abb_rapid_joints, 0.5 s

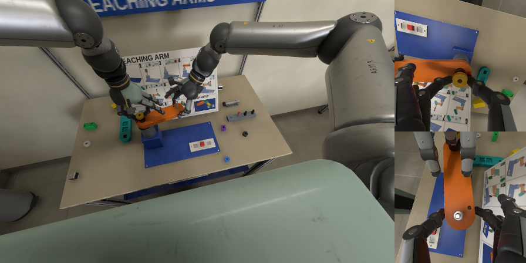R joints 97 36 -102 100 -51 24 149, 519 -17 1019, -11 56 -82, 98 21 1, 50, tips 0 -35 145, 23 78 145, 0 33 146, -23 78 145. L joints 124 28 -119 113 -67 22 90, 486 131 1062, 0 -1 -100, -14 99 -1, 25, tips 0 22 144, 23 -87 140, 0 -21 146, -23 -89 140. Torso joints 776. Base. Camera 121 -15 1487, 49 -11 -86, -22 -98 0
T_ROB_R: MoveAbsJ [96.9,36.0,-102.3,100.4,-51.0,23.7,149.4], vmax, fine, tool0;
T_ROB_R: g_MoveTo 50.5;
T_ROB_R: Set_thumb [0.0,-35.5,144.7];
T_ROB_R: Set_index [23.0,77.8,144.8];
T_ROB_R: Set_middle [0.0,32.7,146.3];
T_ROB_R: Set_ring [-23.0,78.1,144.8];
T_ROB_L: MoveAbsJ [123.8,28.1,-119.3,112.9,-66.8,22.5,89.9], vmax, fine, tool0;
T_ROB_L: g_MoveTo 25.3;
T_ROB_L: Set_thumb [0.0,21.8,144.2];
T_ROB_L: Set_index [23.0,-87.3,140.0];
T_ROB_L: Set_middle [0.0,-21.2,145.7];
T_ROB_L: Set_ring [-23.0,-88.8,139.9];
Set_torso [776.5];
Set_base [0.0,0.0,0.0];

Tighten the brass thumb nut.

T_ROB_R: MoveAbsJ [96.6,35.9,-102.4,100.4,-51.0,23.4,149.4], vmax, fine, tool0;
T_ROB_R: g_MoveTo 35.5;
T_ROB_R: Set_thumb [0.0,-24.3,142.7];
T_ROB_R: Set_index [23.0,78.0,144.8];
T_ROB_R: Set_middle [0.0,14.2,142.3];
T_ROB_R: Set_ring [-23.0,78.0,144.8];
T_ROB_L: MoveAbsJ [127.6,26.1,-124.5,113.5,-61.6,24.4,32.3], vmax, fine, tool0;
T_ROB_L: g_MoveTo 10.4;
T_ROB_L: Set_thumb [0.0,7.5,138.9];
T_ROB_L: Set_index [23.0,-78.7,144.8];
T_ROB_L: Set_middle [0.0,1.2,136.4];
T_ROB_L: Set_ring [-23.0,-84.8,142.5];
Set_base [0.1,-0.1,0.0];
